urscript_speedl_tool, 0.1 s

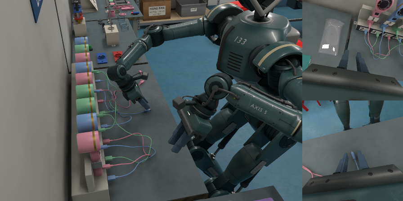R -28 746 1042, 53 84 13, 23 0 -97, 28. L 62 571 603, -50 86 -11, -21 0 98, 23. Base. Camera 791, 0 57 82, 100 1 0

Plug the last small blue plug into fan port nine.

speedl(in_tool([-0.044, -0.001, 0.065, 0.01, -0.08, -0.02]), a=5) # right
rq_move(189) # right
speedl(in_tool([0.000, 0.000, 0.000, 0.00, 0.00, 0.00]), a=5) # left
rq_move(201) # left
set_base([0.000, 0.000, 0.00])
